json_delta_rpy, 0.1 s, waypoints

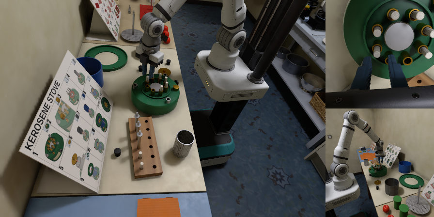R 503 137 142, 0 0 -100, -67 74 0, 25. Base. Camera 683 846 722, -25 -63 -73, -96 23 13

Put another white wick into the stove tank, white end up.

{"arm": {"position": {"x": 16.1, "y": 61.8, "z": 15.3}, "rotation": {"roll": 0.0, "pitch": 0.0, "yaw": 5.8}, "grip": 0.24}}
